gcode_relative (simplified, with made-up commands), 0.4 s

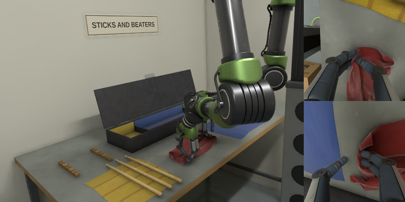R 385 -171 824, 0 -31 -95, -4 95 -31, 31, tips 0 -25 145, 12 23 146, -12 24 146. L 294 119 827, 0 0 -100, 99 13 0, 0, tips 0 8 146, 12 -3 147, -12 -4 147. Base. Camera -289 822 1295, 72 -65 -24, -68 -73 -8

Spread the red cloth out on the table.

T1 G91 G1 X-2.2 Y-10.6 Z-1.0 A0.2 B0.0 C0.0 S31.3
T2 G91 G1 X-2.1 Y17.3 Z0.7
